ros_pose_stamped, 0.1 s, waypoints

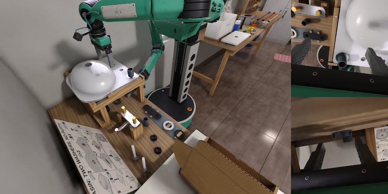R 518 -46 32, 92 2 -39, -2 100 0, 60. L 653 72 420, 0 0 -100, 0 -100 0, 110. Base. Camera 879 667 751, -43 -56 -70, -76 65 -5
right_pose: {position: {x: 0.5179, y: -0.0462, z: 0.0323}, orientation: {x: -0.006, y: 0.834, z: 0.006, w: 0.552}}
right_gripper: {position: 0.0602}
left_pose: {position: {x: 0.6528, y: 0.0720, z: 0.4204}, orientation: {x: -1.000, y: 0.000, z: 0.001, w: 0.000}}
left_gripper: {position: 0.1100}
base: {forward: 0.0000, left: 0.0000, turn_left: 0.000}

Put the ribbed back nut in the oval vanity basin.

right_pose: {position: {x: 0.5543, y: -0.0438, z: 0.0247}, orientation: {x: -0.011, y: 0.844, z: 0.014, w: 0.537}}
left_pose: {position: {x: 0.6523, y: 0.0717, z: 0.4208}, orientation: {x: -1.000, y: 0.000, z: 0.000, w: 0.000}}
base: {forward: 0.0002, left: -0.0009, turn_left: -0.001}
